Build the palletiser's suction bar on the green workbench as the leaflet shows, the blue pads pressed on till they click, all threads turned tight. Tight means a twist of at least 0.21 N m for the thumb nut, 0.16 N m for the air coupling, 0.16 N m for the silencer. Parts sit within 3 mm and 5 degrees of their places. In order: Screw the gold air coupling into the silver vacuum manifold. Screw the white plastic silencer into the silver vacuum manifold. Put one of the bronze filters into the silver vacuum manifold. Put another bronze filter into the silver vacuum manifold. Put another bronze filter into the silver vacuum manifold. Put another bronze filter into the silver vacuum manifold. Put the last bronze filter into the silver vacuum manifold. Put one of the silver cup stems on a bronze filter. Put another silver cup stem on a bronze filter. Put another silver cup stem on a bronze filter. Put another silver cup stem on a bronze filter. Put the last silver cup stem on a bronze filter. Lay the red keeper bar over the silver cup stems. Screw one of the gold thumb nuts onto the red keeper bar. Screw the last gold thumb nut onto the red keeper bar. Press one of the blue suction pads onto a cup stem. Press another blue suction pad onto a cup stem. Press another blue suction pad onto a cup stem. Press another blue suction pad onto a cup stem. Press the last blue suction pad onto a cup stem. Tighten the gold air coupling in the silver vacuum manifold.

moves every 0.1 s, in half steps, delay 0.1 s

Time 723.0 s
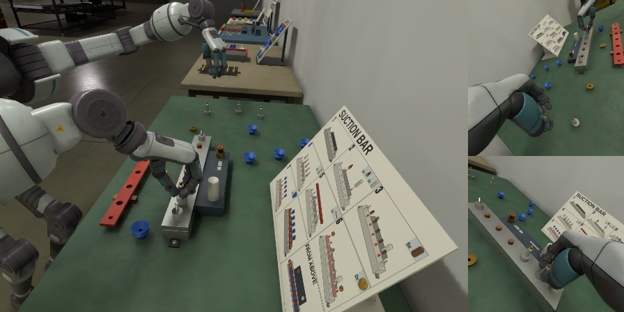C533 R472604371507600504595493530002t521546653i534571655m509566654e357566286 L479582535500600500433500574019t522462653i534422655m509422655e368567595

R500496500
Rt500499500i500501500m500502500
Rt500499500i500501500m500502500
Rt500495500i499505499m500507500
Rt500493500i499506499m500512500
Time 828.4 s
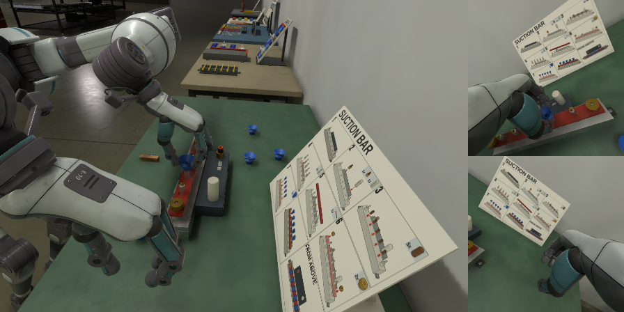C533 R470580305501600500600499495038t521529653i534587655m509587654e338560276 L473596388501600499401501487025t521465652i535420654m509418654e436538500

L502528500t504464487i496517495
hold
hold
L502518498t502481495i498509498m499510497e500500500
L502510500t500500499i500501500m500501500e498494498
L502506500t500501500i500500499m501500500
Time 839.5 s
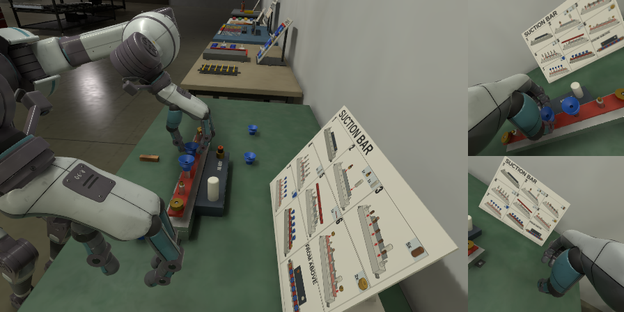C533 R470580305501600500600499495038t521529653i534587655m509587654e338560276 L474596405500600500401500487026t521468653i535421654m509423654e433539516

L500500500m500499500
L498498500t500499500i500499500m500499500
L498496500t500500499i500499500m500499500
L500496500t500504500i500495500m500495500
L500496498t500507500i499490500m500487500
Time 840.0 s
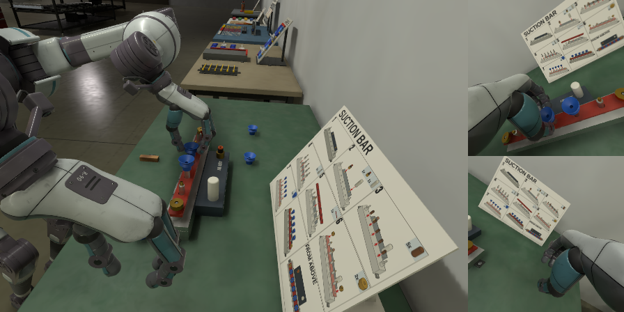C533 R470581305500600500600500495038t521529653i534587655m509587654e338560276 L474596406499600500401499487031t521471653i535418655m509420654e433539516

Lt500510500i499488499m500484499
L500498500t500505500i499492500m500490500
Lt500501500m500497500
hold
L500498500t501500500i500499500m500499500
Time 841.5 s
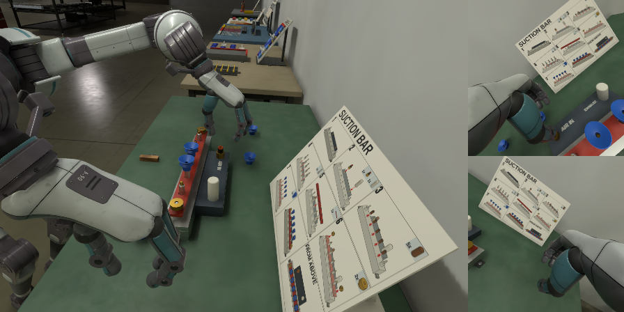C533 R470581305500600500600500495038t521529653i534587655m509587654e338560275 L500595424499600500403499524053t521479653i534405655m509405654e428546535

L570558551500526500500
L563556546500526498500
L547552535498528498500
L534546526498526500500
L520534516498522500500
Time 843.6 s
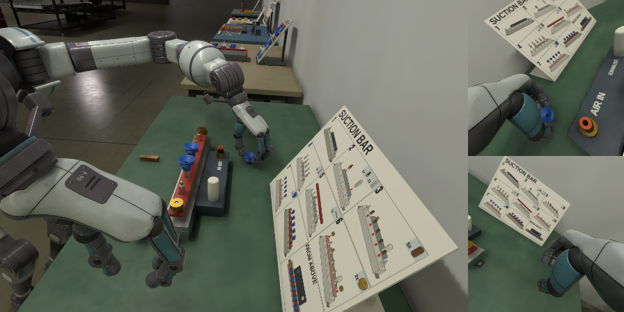C533 R470581305500600500600500495038t521529653i534587655m509587654e338560276 L517620435499600500416499554035t522471653i534417655m509414654e427561541

Lt500496500i500505500m500504500
L500502500t500496500i500505500m500504500
Lt500499500i500501500m501500500
Lt500493499i499503499m500502499
Lt501486497i499506498m500505498
Lt501482495i499508497m499507497
hold
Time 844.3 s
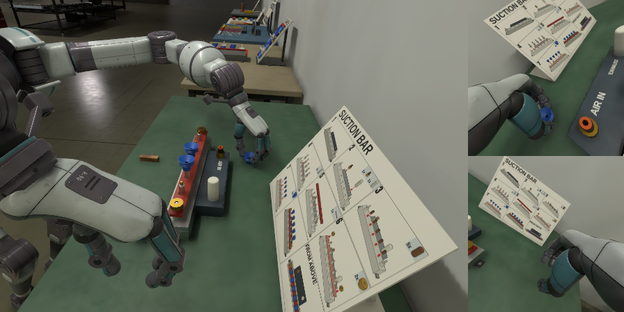C533 R470581305500600500600500495038t521529653i534587655m509587654e338560276 L517620435499600500416499554028t521467653i534421655m509417654e427561541

Lt502483496i499510498m500509498
hold
L500498500
L498488500i498509497
L496474499500502500500
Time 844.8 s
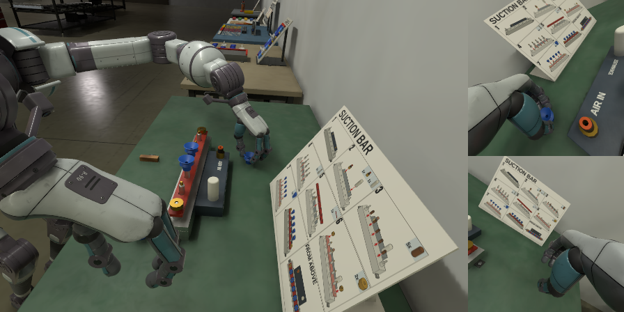C533 R470581305500600500600500495038t521529653i534587655m509587654e338560276 L516619435499600500416499554027t522467653i534422655m509418655e427561541

L487454496500504500500
L477440492500506500500e493472507
L460430487500508500500
L442428482500508500500
L431434478500506500500
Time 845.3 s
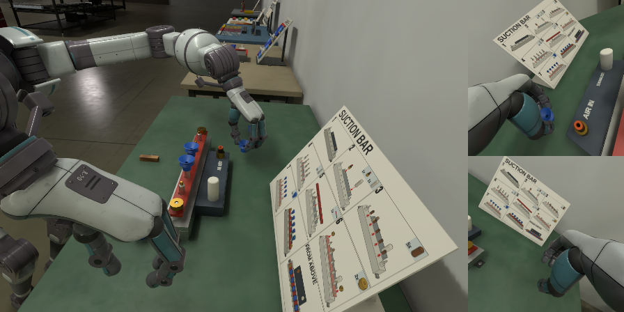C533 R470581305500600500600500495038t521529653i534587655m509587654e338560276 L508604432500600500419500559027t522467653i534422655m509418655e425555544

L423442474500506500500e488472512
L418452471500506502500e488472512
L414458471500508502500e490478508
L417468473502508502500e490482510
L423478476502506502500
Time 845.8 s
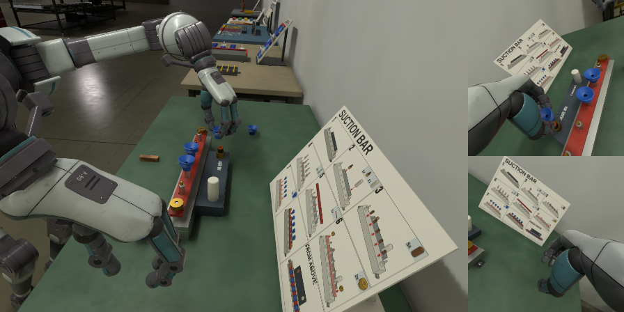C533 R470581305500600500600500495038t521529653i534587655m509587654e338560276 L486591425501600500423500564027t522467653i534422655m509418655e422549547

L435492478500506502500
L449500481500506502500
L467510490500506502500
L485512495500506502500
L496510497
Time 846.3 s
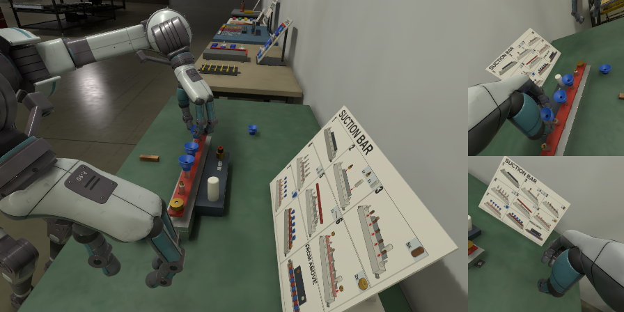C533 R470581305500600500600500495038t521529653i534587655m509587654e338560275 L475592422500600500427500568027t522467653i534422655m509418655e421549548

hold
L500500500
hold
hold
L498502498
L498504498500500498500
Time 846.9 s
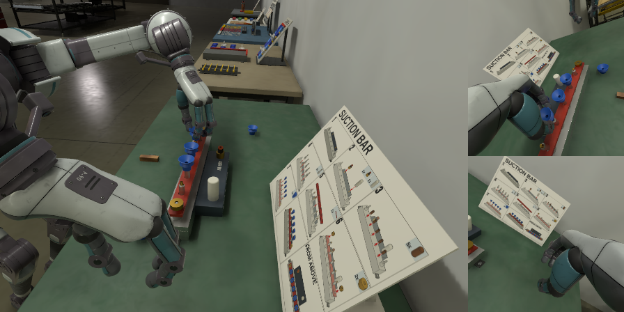C533 R470581305500600500600500495038t521529653i534587655m509587654e338560276 L474592421499600500427500568027t522467653i534422655m509418655e421549548

L498504498
L498504500
L500506500
L500508500
L500510500
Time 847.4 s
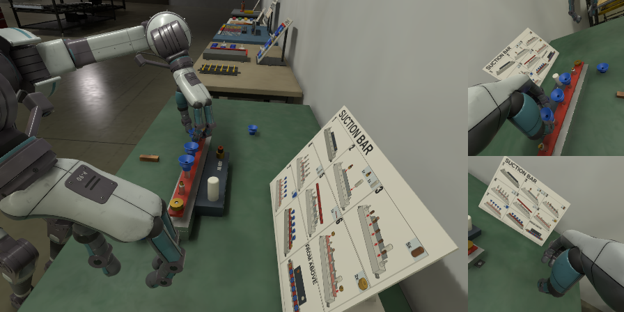C533 R470581305500600500600500495038t521529653i534587655m509587654e338560276 L474594421500600500427500568027t522467653i534422655m509418655e421550548

L500510500
hold
L500502500
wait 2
L500504500t503473492i498513496m499513494
L500508500t504464487i497518494m499518492e498492502
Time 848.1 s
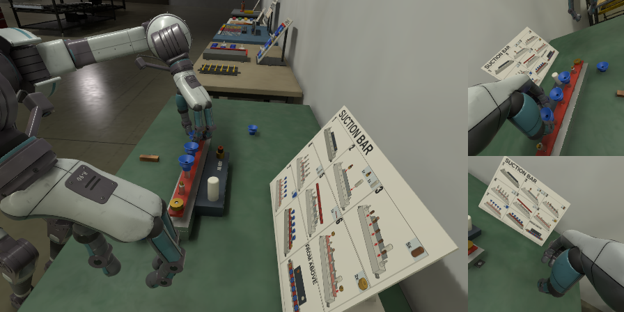C533 R470581305500600500600500495038t521529653i534587655m509587654e338560276 L474595421500600500427500568027t522467653i534422655m509418655e421551548

L500510500t504463487e500498498
L500512500t504462486i497519493m499518492e500504502
L500518500
L500522500
L502524500
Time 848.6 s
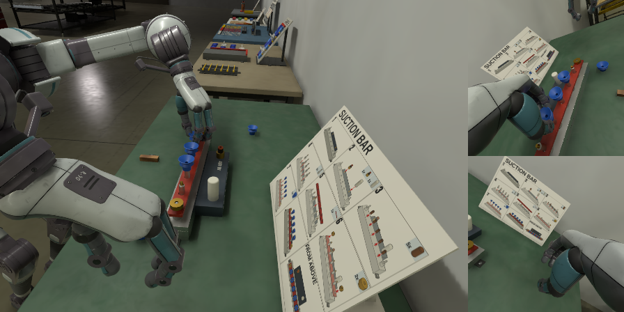C533 R470580305501600500600499495038t521529653i534587655m509587654e338561275 L474596421501600500427501568025t522466653i534423654m509419653e421550548

L502526500
L502526500
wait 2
L502518500t501480495i498509497m500509497
L502510500t500499500i500500501m500501500
L502504500t500501500i500499500m500499500
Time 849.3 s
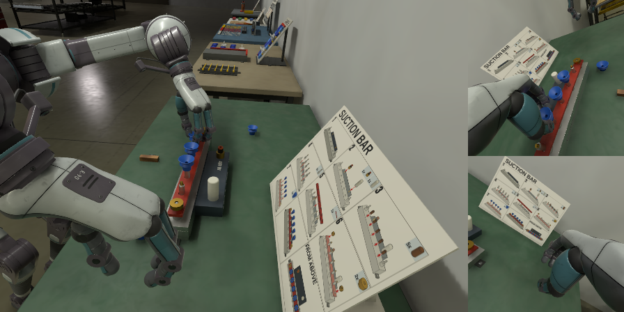C533 R470580305501600500600499495038t521529653i534587655m509587654e338561275 L474596421501600500427501568026t522467653i534423654m509419653e421551548

L502500500
L500498500t500500499i500499500m500499500
L500496502i500499500m500499500
L500494500t500504500i500495500m500495500
L500494500t499508500i500487499m500490500
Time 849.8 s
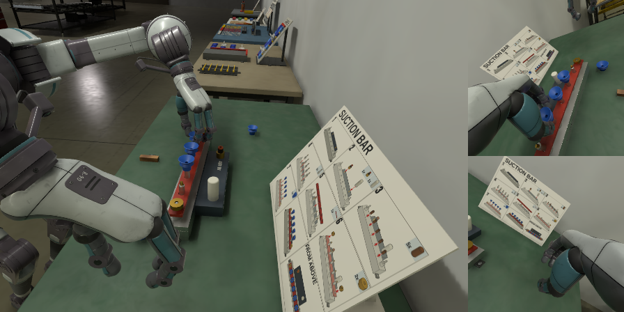C533 R470581305500600500600500495038t521529653i534587655m509587654e338561275 L474596421500600500427500568031t522469653i534420655m509416654e421550548

Lt499511500i499485499m500489500
Lt500506500i499490500m500493501
Lt500502501i500497501m500499501
hold
L502498502t500500501i500499500m500499500
L505492507500498500500i500499500m500499500
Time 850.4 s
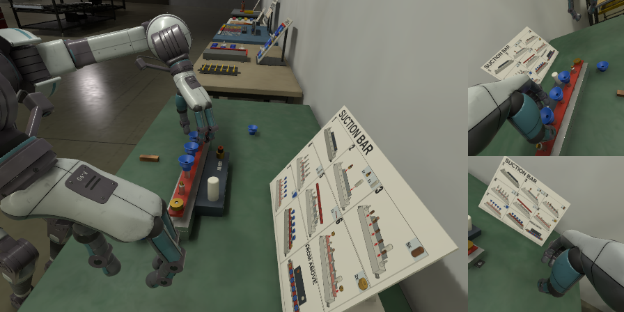C533 R470581305500600500600500495038t521529653i534587655m509587654e338561275 L474595421500600500427500568051t521478654i534406655m509407655e421550548

L511484516
L524484535500496500500e487494518
L539490556500496500500e481500527
L550498574500494500500e475510538
L558506583500494500500e475516538
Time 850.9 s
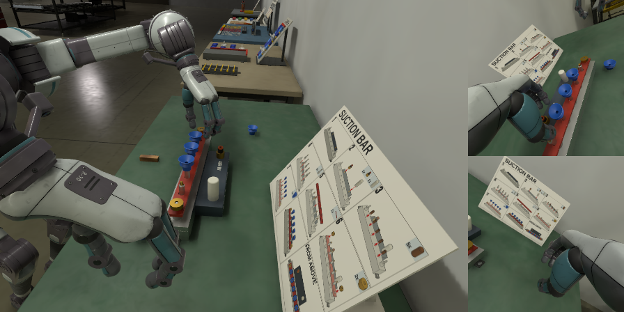C533 R470581304500600500600500495038t521529653i534587655m509587654e338561275 L480592430500600500425500566053t521479654i534405655m509406655e417551554

L562508586500494500500e475518536
L560514586e478518531
L560520586500496500500e479516529
L560518586500494500500
L558522585500494500500
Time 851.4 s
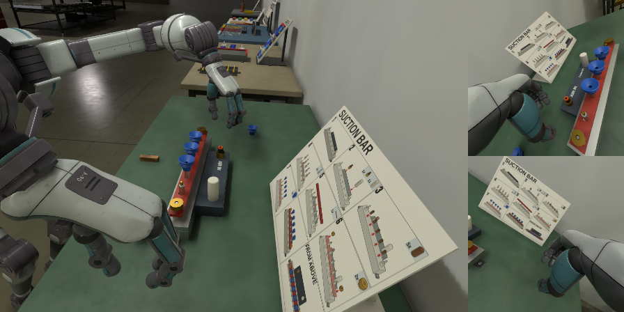C533 R470581305501600500600499495038t521529653i534587655m509587654e338560275 L497596453500600500422500563053t521479654i534405655m509405655e411555563

L558526585500494500500
L560528586500494500500e489516516
L559530581500494500500e492508513
L554532574500494498500
L547534569502494498500
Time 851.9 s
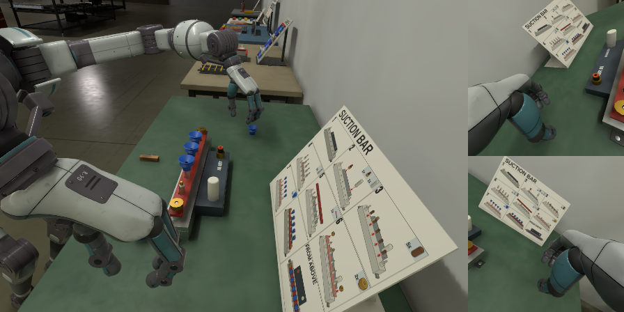C533 R470581305500600500600500495038t521529653i534587655m509587654e338560276 L512603475499600500419500558053t521479654i534405655m509406655e408559567

L539534556
L530530540500496500500
L516524523500496500500
L506518511500496498500
L502510502
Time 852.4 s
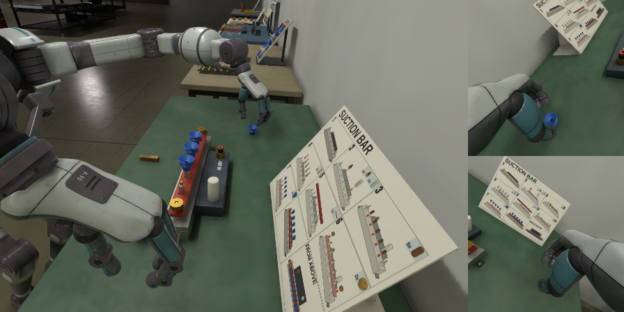C533 R470581305500600500600500495038t521529653i534587655m509587654e338560276 L520611487499600500417499555053t521479654i534405655m509406655e408563568

hold
hold
hold
hold
L504518501t500495500i500504500m500504500
L506536499t500493500i500506500m500505500e502506498
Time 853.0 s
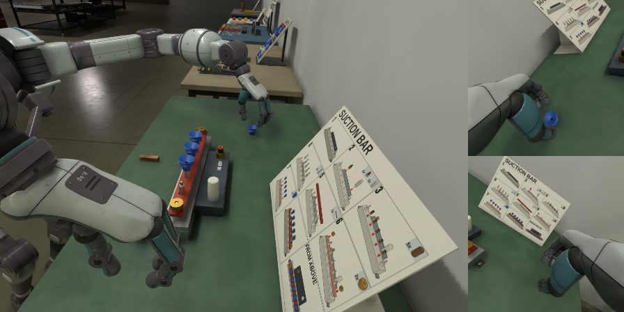C533 R470581305500600500600500495038t521529653i534587655m509587654e338560276 L521612487500600500416500554053t521479654i534405655m509406655e408563568

L506540499i500506500m500505500e502506498
L504528501t500494499i500506500m500505500e502506498
L500516500t500494499i500506500m500505500e500502500
L500510500i500506500m500505500
L500506500t500496500i500506500m500505500
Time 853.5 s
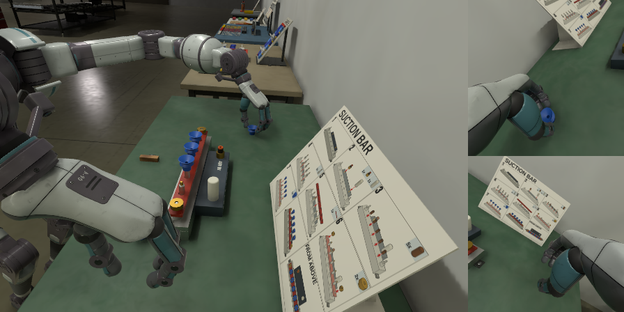C533 R470580305500600500600500495038t521529653i534587655m509587654e338560276 L521619487500600500416500555034t522469653i534415655m509414655e408564567

L500504500t500502500i500506500m500502500
Lt500498499i499502499m500501499
Lt501490497i499503498m500504498
L500502500t501484496i499504498m500506498
Lt501488498i500504499m500504499
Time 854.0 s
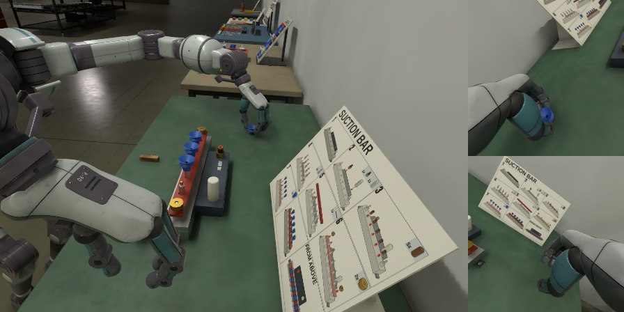C533 R470581305500600500600500495038t521529653i534587655m509587654e338560276 L521620487500600500416500554029t522468652i533419654m509416654e408564567

L500500500t500490498
Li499505499m500505498
Lt500489498i499506499m500507498
hold
hold
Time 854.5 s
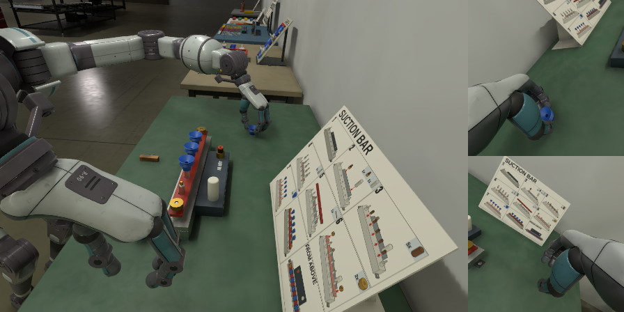C533 R470581305500600500600500495038t521529653i534587655m509587654e338560276 L521620487500600500416500554028t522466653i534419654m509416654e408564567

Lt501488497
L500498500t501487497i499506498
L497488495m500507498
L490474488
L476462475t501486497
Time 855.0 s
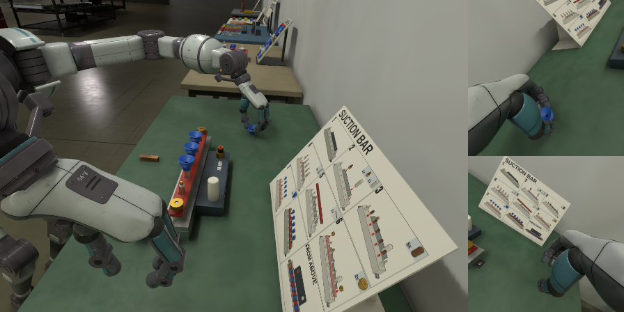C533 R470581305500600500600500495038t521529653i534587655m509587654e338560276 L521618486500600500416500555028t522466653i534419654m509416654e408564567

L462452461i499507499
L448446446
L440446435t501485496i499508498m499509497e498478500
L433448429e500476498
L432450427e503478492
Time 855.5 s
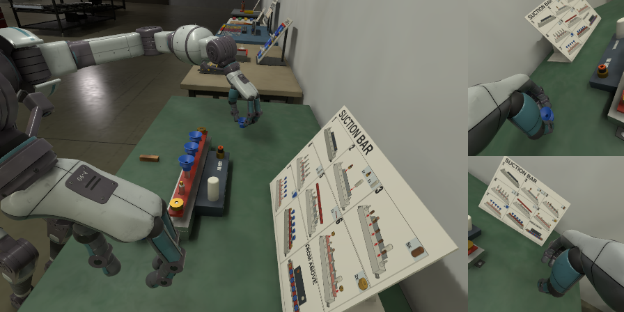C533 R470580305500600500600500495038t521529653i534587655m509587654e338560276 L507604471500600500416500554027t522466653i534420654m508417654e407559568

L432456427e508476487
L430458425
L428460424
L430464425
L434470427e516474476
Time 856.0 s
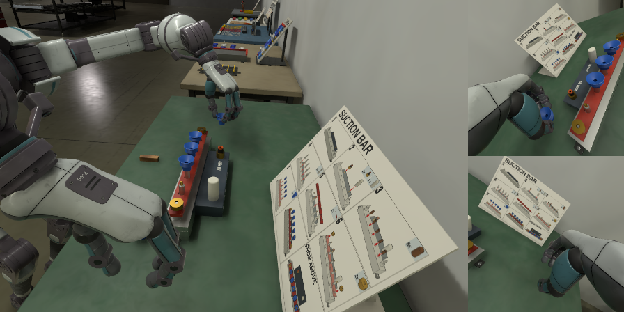C533 R470581305500600500600500495038t521529653i534587655m509587654e338560276 L488593451500600500416500554027t522466653i534421654m508417654e410554564

L438478434
L449486444
L459498456
L474508473
L488512486
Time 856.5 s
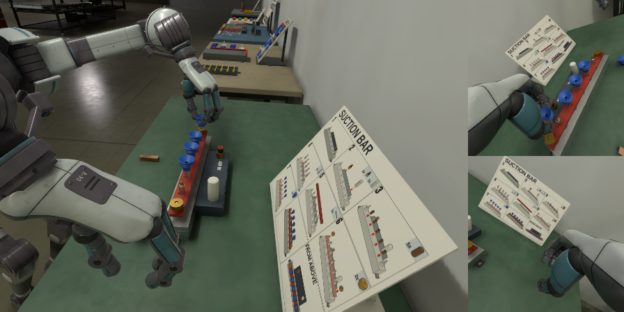C533 R470581304500600500600500495038t521529653i534587655m509587654e338560276 L475591438500600500416500555027t522466653i534421654m508416654e413550559

L497508495
hold
Lt500485496i499505499
hold
L500502500
L500506502
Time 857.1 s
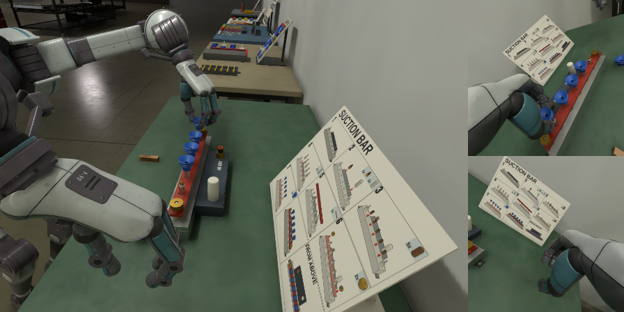C533 R470581305500600500600500495038t521529653i534587655m509587654e338560276 L475592437500600500416500555026t522466653i534421654m508416654e414551559

L500510502
L498510502
L498510500
L500510500
L500510500
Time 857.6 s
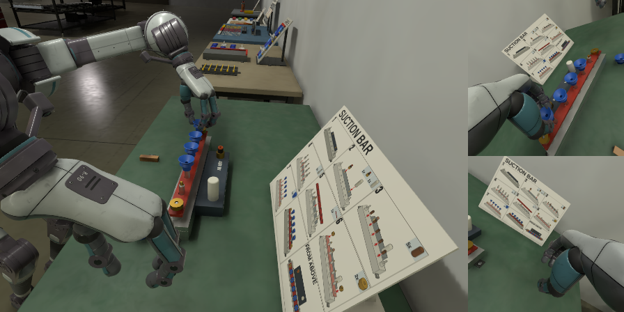C533 R470581305500600500600500495038t521529653i534587655m509587654e338560276 L475594438500600500416500555026t522465653i534422654m508416654e413552559

hold
hold
hold
L500504500t500476492i499508497m500514494
L500508500t501466488i498513496m500518493
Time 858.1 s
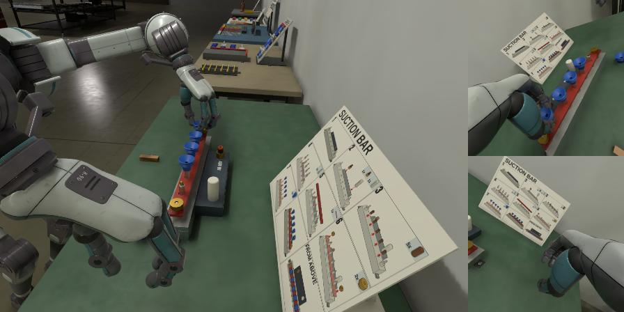C533 R470581305500600500600500495038t521529653i534587655m509587654e338560276 L475595438500600500416500555025t522465652i534422654m508416654e413552560

L500510500t502466487i498513495m500519492
L500512500t502465487i498514495m500520492
L500518500
L502522500e500502500
L502526500
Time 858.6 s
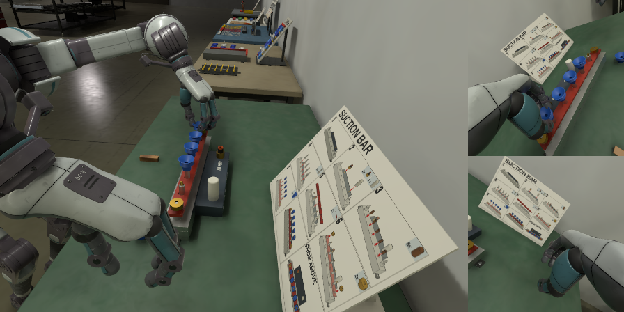C533 R470580305501600500600499495038t521529653i534587655m509587654e338560276 L474596438500600500416501555024t521465652i534422654m509417654e413553560

L502528500t504465487i497516495m499519493
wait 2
L502518500t502482495i498509497m500510497
L502510500t500501500i500501500m500501500
L502506500i500500499m501500500
L500500502m500499500
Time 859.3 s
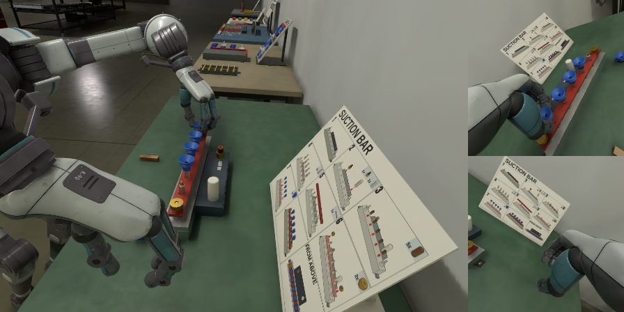C533 R470581305500600500600500495038t521529653i534587655m509587654e338561275 L475596437500600500416500555028t521467653i535421654m509416654e414553560

L500496502t500499500i500499500m500499500
Lt500500499m500499500
L500494500t500504500i499495501m500495500
Lt500509500i499488500m500491500
L500496500t500510501i499485500m500489500
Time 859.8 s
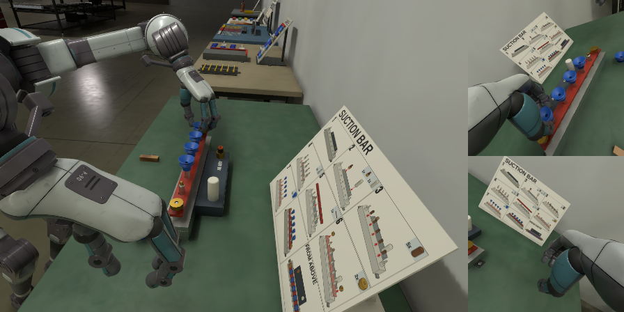C533 R470580305500600500600500495038t521529653i534587655m509587654e338560276 L475596438500600500416500555034t521469652i535417654m509412654e413552560

Lt500507501i499491500m500495500
Li499497500m500499500
Lt501500500i500501500m500503500
R500500502t500498500i500502500m500502500 L500498500i500501500m500502500
R496506511500506500500t500494500i500506500m500506500 L500488502
R489512527500514500500t500492500i500507500m500507500 L497472506500504500500
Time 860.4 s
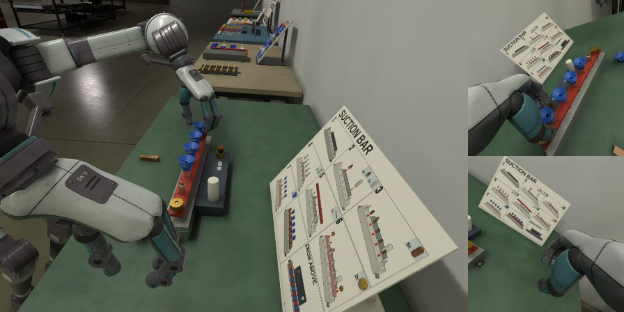C533 R470581305500600500600500494039t521528653i534588655m509588654e338561275 L475595438500600500416500555050t521477653i534406654m509406654e413552560

R482518544500522502500 L493456517500508500500e486482512
R477524559500528502500 L486446532500510500500
R472532576500532500500e506496503 L474448556500512500500
R468538588500534500500e513498506 L464458577500512500500
R465540593500534500500e526502513 L458472590500512500500
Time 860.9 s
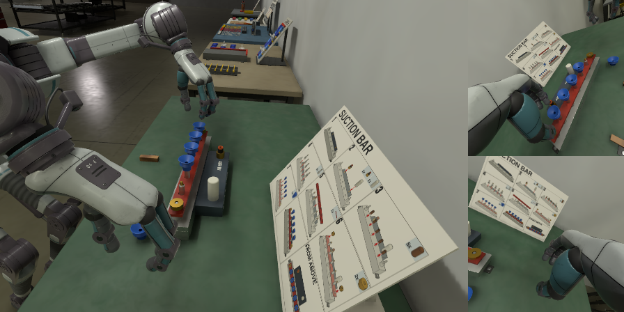C533 R464587319500600500596500470053t521521653i534594655m509594654e339560276 L470583446500600500421500561050t522477653i534407654m509407654e405551568

R466544591500532502500e532502516 L457486592500512502500
R468548590500532502500e541502521 L458500588502512502500
R469548586500532502500e548502527 L463504581502512502500
R472550580500532502500 L468508566500510502500
R475548571500534502500 L477508553500510502500
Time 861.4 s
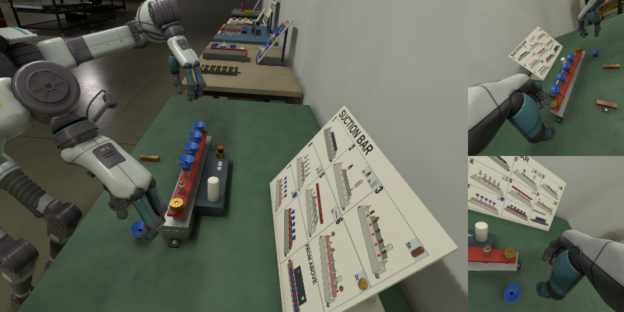C533 R456599343501600500582499443053t521521653i534594655m509594654e349562281 L460581469501600500428500570050t522477653i534407654m509407654e387558584

R480544557500534502500 L484508536502510502500
R485538540500532502500 L490504521502508502500
R492532523499526504500 L496502510
R496524511499520504500e529502521
R499512504500512502500
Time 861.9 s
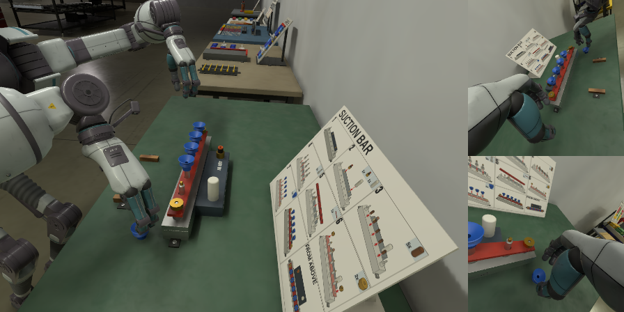C533 R452609355500600500563500422053t521521653i534594655m509594654e360565288 L457582476500600500433500574050t522477653i534407654m509407654e382560587

hold
hold
R500500500
R500504500t500503500i500498500m500499500
R501518496t500506500i500495500m500496500
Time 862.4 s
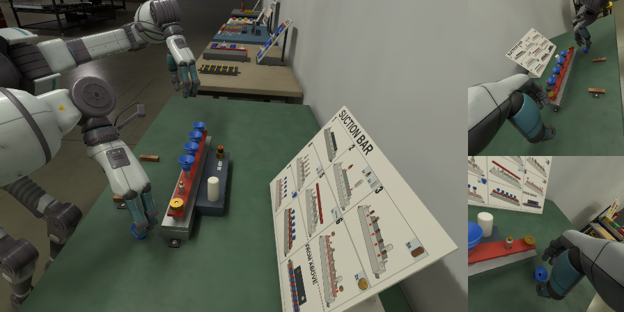C533 R451610355500600500560500420053t521521653i534594655m509594654e361565289 L456582476500600500433500574050t522477653i534407654m509407654e382561587

R501532492i500495500
R501536492t500505500i500495500m500496500
R501528496t500504500i500495500m500496500
R500518500i500495500m500496500
R500510502t500503500i500495500m500496500
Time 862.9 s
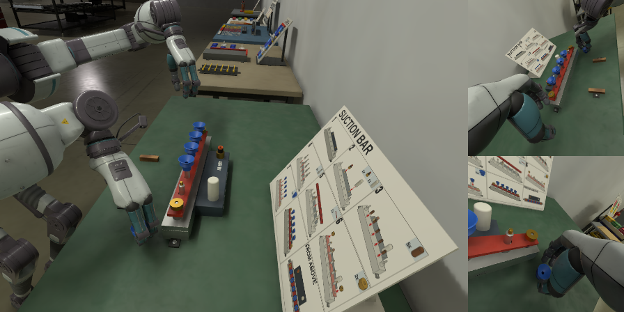C533 R452617354500600500560500420039t521528653i534587655m509589654e360569288 L457582476500600500433500574050t522477653i534407654m509407654e383561587

Rt500504500i500495500m500496500
R500502500t500504500i500495500m500496500
Rt500504500i500494500m500496500
R500502500t500499500i500500499m500496501
Rt500503499i499498499m500499500
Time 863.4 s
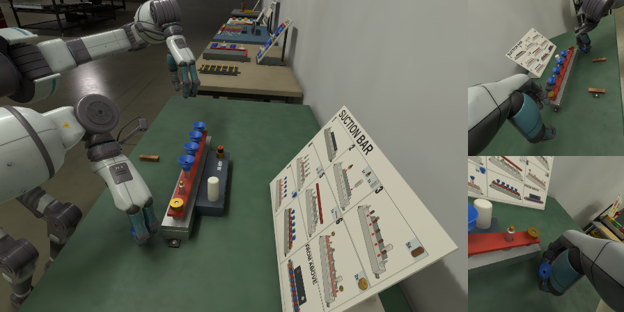C533 R452618354500600500560500420031t521531654i534581655m509583655e360569288 L457582476500600500433500574050t522477653i534407654m509407654e382561587

Rt501511498i499495499m500497499
Rt502517496i499492498m499495497
Rt501513497i499493498m500496498
Rt501513497i499492498m500495498
hold
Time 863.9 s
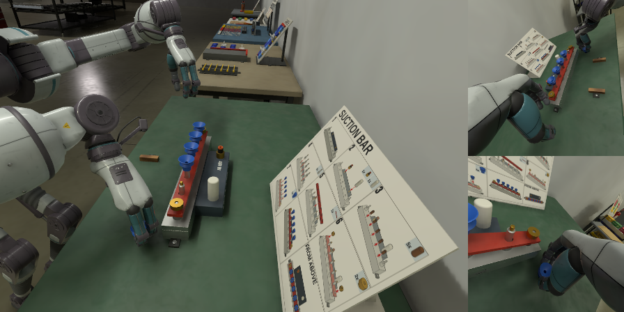C533 R452618354500600500560500420028t521533653i534581654m509583654e360570288 L457582476500600500433500574050t522477653i534407654m509407654e383561587

Rt501512498
hold
R500498500
R500488500
R502472500500498500500e496480497
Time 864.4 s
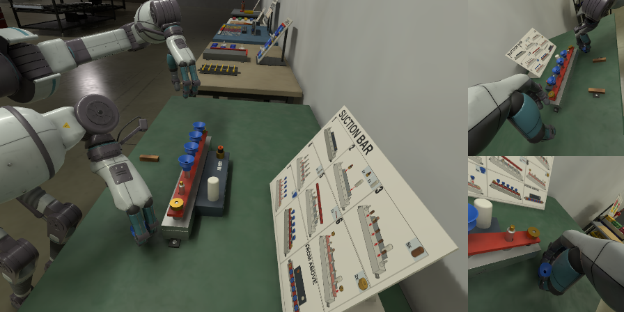C533 R452618354500600500560500420028t521533653i534580655m509583654e360569288 L457582476500600500433500574050t522477653i534407654m509407654e382561587

R506452503500494500500e498468500
R509436506500492500500
R518424515500492500500
R528416523500492500500
R540420536500492500500e537456535
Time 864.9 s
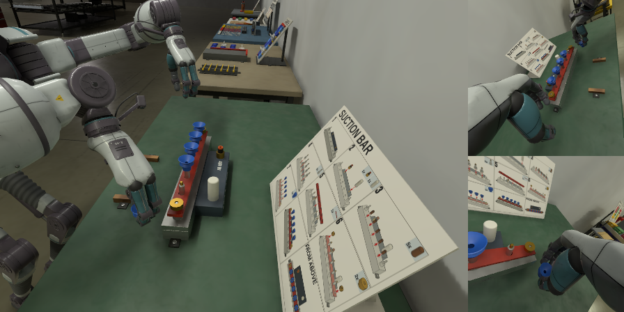C533 R455600357500600500566500425028t521533653i534580655m509583654e362561290 L456582476500600501433499574050t522477653i534407654m509407654e382560587

R551430544500494500500e545456544
R558450549500494500500e548466549
R558468549498492498500
R549490543498492498500t501514496m499494498
R540500536500492498500t502516496i499491498m499493498
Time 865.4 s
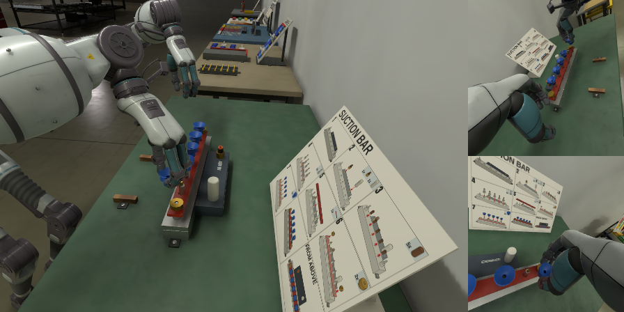C533 R469588369500600500571500429028t521533653i534580655m509583654e374553303 L457582476500600501433499574050t522477653i534407654m509407654e383560587

R527510521500494500500t502518495m499492497
R512512510500494500500i498490497
R503510505t502514497i498492498m500493498
Rt501511497i498493498m500494498
R500500500500500498500i499493498
